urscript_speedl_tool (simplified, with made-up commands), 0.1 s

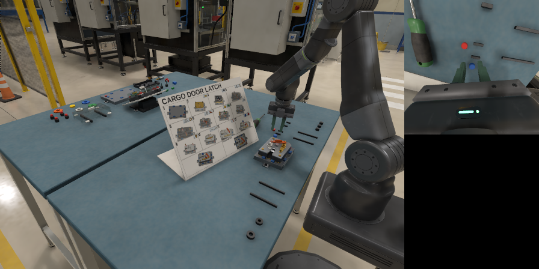R 365 515 925, 0 100 0, 93 0 -37, 27. Base. Camera 553, 1 52 86, 100 -2 0

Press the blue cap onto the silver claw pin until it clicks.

speedl(in_tool([-0.031, 0.001, 0.075, 0.00, 0.00, 0.00]), a=5)
rq_move(192)
set_base([0.000, 0.000, 0.00])
